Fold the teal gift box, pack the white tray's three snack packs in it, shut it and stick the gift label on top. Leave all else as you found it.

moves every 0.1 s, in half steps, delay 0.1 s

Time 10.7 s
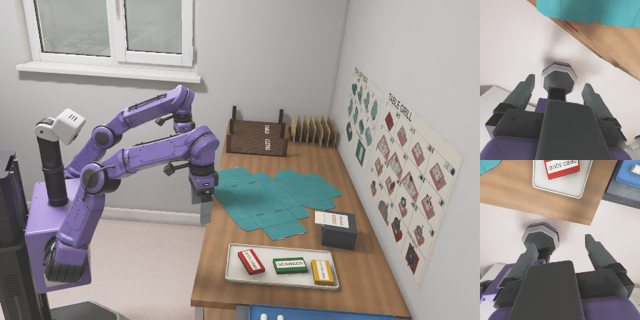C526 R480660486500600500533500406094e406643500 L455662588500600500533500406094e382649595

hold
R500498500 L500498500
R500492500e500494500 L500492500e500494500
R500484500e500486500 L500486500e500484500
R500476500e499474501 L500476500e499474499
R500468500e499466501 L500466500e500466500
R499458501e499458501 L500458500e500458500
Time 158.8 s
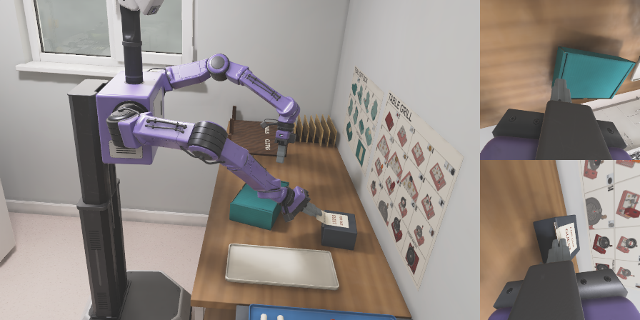C526 R582689536587548510549413491000e484606493 L551674604493598480466479409000e485591652

hold
R496496502
hold
R497498500500500500500
hold
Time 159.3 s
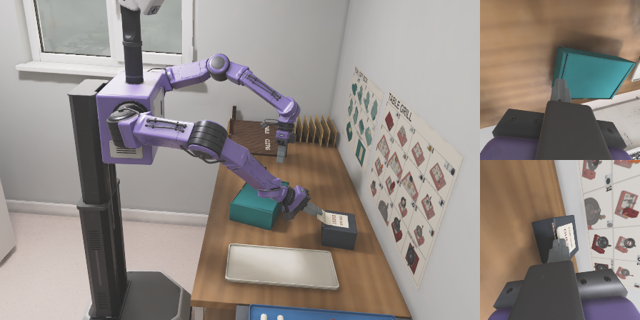C526 R582688536587548510549413491000e483605493 L551674604493598480466479409000e485592652

hold
R496490502
R493480502
R490462502
R490444502
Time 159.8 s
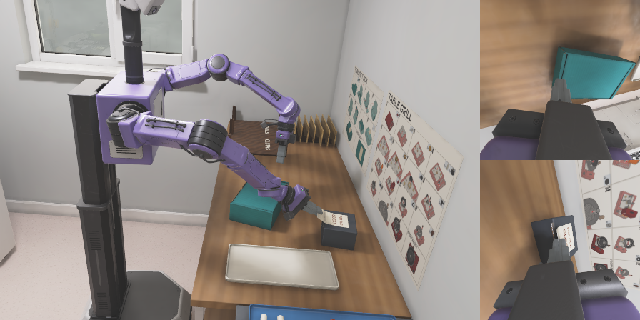C526 R581686536587548510549413491000e483603492 L551674604493598480466479409000e485592652

R493426502
R489414506
R459422530500504500500e482418516
R420440560500508500500e486418530
R389464585500512500500e495428547
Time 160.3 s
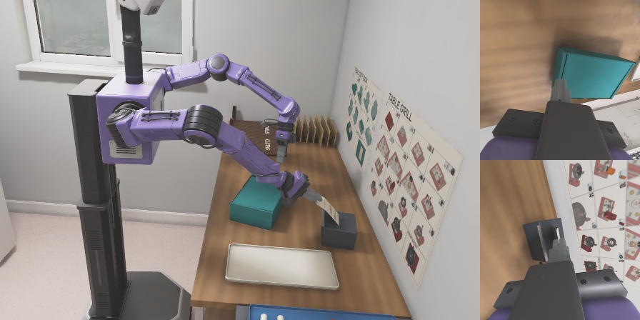C526 R578673537587548510549413490000e480593492 L551674604493598480466479409000e485592652

R375480594500514500500e501442558
R372492597500516500500e508454570
R369498597500516500500e513464583
R369502597499514501500e515470596
R368504599499514501500e514476606
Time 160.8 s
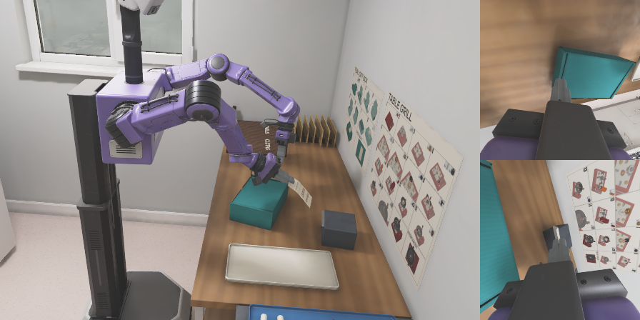C526 R552668557588548501548413485000e480579507 L551674604493598480466479409000e485592652

R370508600499512501500e515486617
R377510598500510500500e512496617
R411510570
R449508540
hold
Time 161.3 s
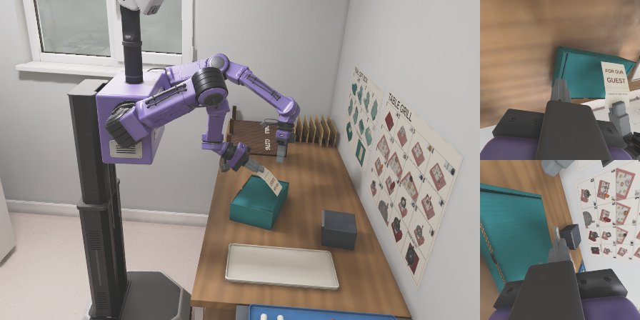C526 R530669575587548495547413482000e482577524 L551674604493598480466479409000e485592652

hold
R500500500
hold
hold
hold
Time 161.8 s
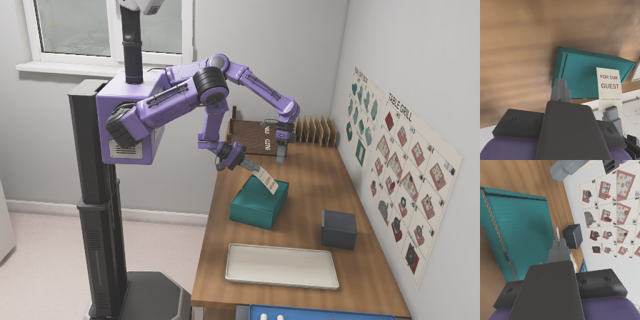C526 R528669576587548495547414482000e483577527 L551674604493598480466479409000e485592652

R501500501
hold
hold
hold
R499512501
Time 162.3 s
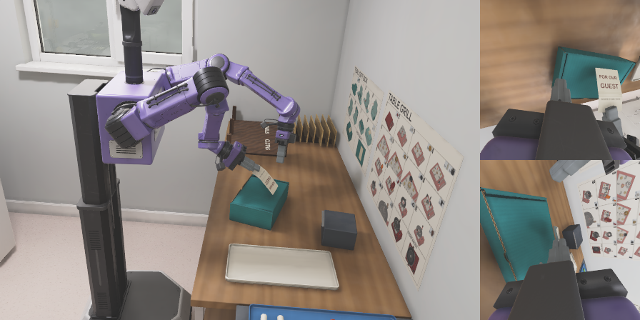C526 R528669577587548495547414482000e483578527 L551674604493598480466479409000e485592652

R497526500
R496536502
R494538503 L498502493
R487538505 L490510466
R485538505 L480522433e504512466
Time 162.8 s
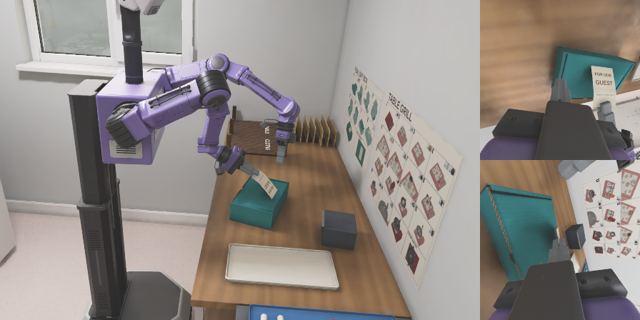C526 R527675577587548495547414482000e484580530 L551674603493598480466479409000e485592652

R482538505 L472530406501502501500e504520449
R482536505 L467534394e505524436
R482536505 L467534391e502526433
R483534506 L467538394
R487530505 L468546399
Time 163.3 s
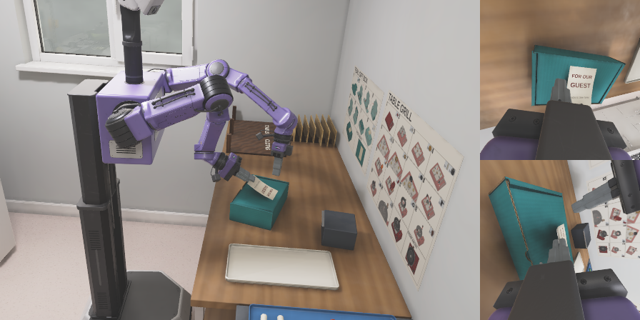C526 R524683578587548495547413482000e486587536 L545681582492598481465479409000e486596639

R490524505 L470554412
R494518503 L478552439
R496512502 L489542468
L497530489
R499502501500500500510 L500522497
